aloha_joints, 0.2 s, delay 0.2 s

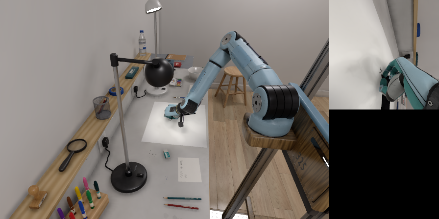R joints 77 75 36 118 8 -55 -95, 618 -478 2, -5 -58 -81, 99 -11 2, 0, tips 17 35 106, 19 54 108, 6 44 66, -9 40 58, -21 40 53. Torso joints 698. Camera 490 653 808, 13 -83 -55, -99 -16 0
[1.352, 1.307, 0.636, 2.056, 0.145, -0.958, -1.651, 0.00, 0.017, 0.035, 0.106, 0.019, 0.054, 0.108, 0.006, 0.044, 0.066, -0.009, 0.040, 0.058, -0.021, 0.040, 0.053, 0.698]

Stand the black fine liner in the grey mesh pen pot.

[1.363, 1.251, 0.660, 2.089, 0.184, -0.939, -1.647, 0.00, 0.018, 0.041, 0.103, 0.020, 0.049, 0.104, 0.006, 0.045, 0.063, -0.010, 0.042, 0.056, -0.021, 0.041, 0.052, 0.698]
